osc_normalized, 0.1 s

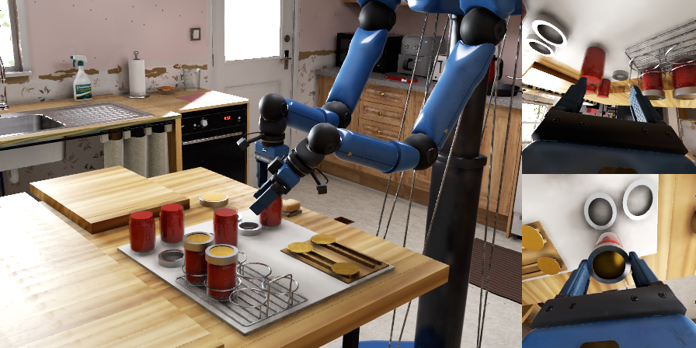R 578 -15 122, 0 0 -100, 14 -99 0, 70. L 707 147 152, 56 -39 -73, 57 82 0, 77. Base. Camera 1396 1382 669, -47 -83 -30, -87 49 1

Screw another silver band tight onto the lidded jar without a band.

[-0.001, 0.000, -0.015, 0.000, 0.001, -0.014, -0.35, 0.000, 0.000, 0.000, 0.000, 0.000, 0.000, -0.63, 0.000, 0.000, 0.000]
